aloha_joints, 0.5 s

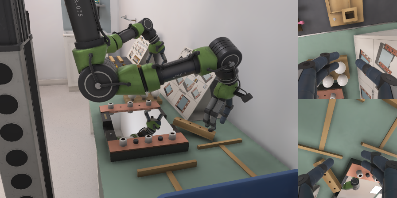R joints 8 4 104 23 -81 147, 511 -241 144, -13 2 -99, -88 -46 10, 55, tips 0 -37 145, 12 36 146, -12 36 146. L joints 31 7 100 28 -78 136, 511 423 152, 0 0 -100, 97 -24 0, 33, tips 0 25 145, 12 -24 147, -12 -24 146. Torso joints 717. Base. Camera 90 -870 505, 27 89 -37, 96 -28 3
[0.546, 0.122, 1.748, 0.486, -1.360, 2.377, 0.26, 0.000, 0.025, 0.145, 0.012, -0.024, 0.147, -0.012, -0.024, 0.146, 0.148, 0.063, 1.811, 0.397, -1.418, 2.573, 0.44, 0.000, -0.037, 0.145, 0.012, 0.036, 0.146, -0.012, 0.036, 0.146, 0.717, 0.000, 0.000, 0.000]

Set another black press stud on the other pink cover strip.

[0.547, 0.121, 1.749, 0.487, -1.360, 2.377, 0.26, 0.000, 0.025, 0.145, 0.012, -0.025, 0.147, -0.012, -0.024, 0.146, -0.136, 0.198, 1.538, 0.472, -1.387, 2.504, 0.44, 0.000, -0.037, 0.145, 0.012, 0.036, 0.146, -0.012, 0.036, 0.146, 0.717, 0.000, 0.000, 0.000]
